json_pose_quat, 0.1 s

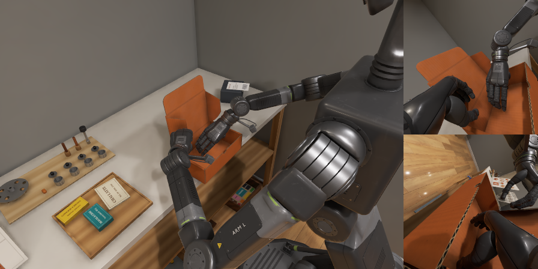R 506 -43 837, 45 5 -89, -5 100 2, 88, tips 15 -5 124, 20 99 126, 4 98 125, -13 99 122, -28 97 106. L 499 87 946, 36 -45 -82, -50 65 -57, 23, tips 15 -28 124, 21 -66 125, 4 -66 125, -13 -66 122, -28 -70 110. Base. Camera -68 613 1639, 53 -56 -64, -75 -66 -5
{"right": {"position": [0.506, -0.043, 0.837], "rotation": [0.234, -0.023, 0.972, 0.018], "gripper": 0.088, "thumb": [0.015, -0.005, 0.124], "index": [0.020, 0.099, 0.126], "middle": [0.004, 0.098, 0.125], "ring": [-0.013, 0.099, 0.122], "little": [-0.028, 0.097, 0.106]}, "left": {"position": [0.499, 0.087, 0.946], "rotation": [0.100, -0.310, 0.902, -0.283], "gripper": 0.023, "thumb": [0.015, -0.028, 0.124], "index": [0.021, -0.066, 0.125], "middle": [0.004, -0.066, 0.125], "ring": [-0.013, -0.066, 0.122], "little": [-0.028, -0.070, 0.110]}, "base": [0.000, 0.000, 0.000]}

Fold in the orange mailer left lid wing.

{"right": {"position": [0.503, -0.044, 0.821], "rotation": [0.226, -0.027, 0.974, 0.017], "gripper": 0.073, "thumb": [0.022, 0.005, 0.126], "index": [0.024, 0.098, 0.126], "little": [-0.028, 0.098, 0.105]}, "left": {"position": [0.486, 0.134, 0.945], "rotation": [0.085, -0.263, 0.918, -0.284], "gripper": 0.024, "ring": [-0.012, -0.067, 0.121], "little": [-0.028, -0.069, 0.109]}}
